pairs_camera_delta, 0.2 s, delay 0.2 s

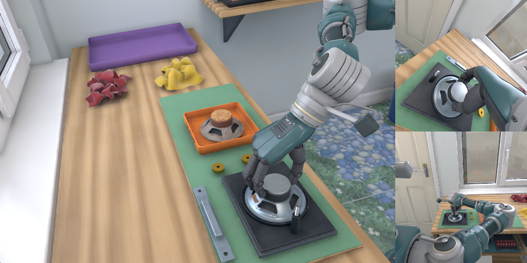R 146 98 612, 8 80 59, -96 23 -18, 51, tips 14 12 125, 24 78 126, 6 77 126, -10 43 56, -22 42 51. Camera 521, -8 -80 -59

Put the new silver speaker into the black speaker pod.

position x=-15 y=-20 z=-19 rotation rx=-0.3 ry=-0.3 rz=+0.5 grip=+8 thumb thumb_x=+0 thumb_y=-3 thumb_z=+0 index index_x=+0 index_y=+4 index_z=+0 middle middle_x=+0 middle_y=+4 middle_z=+0 ring ring_x=+0 ring_y=+0 ring_z=+3 little little_x=+0 little_y=-1 little_z=+3
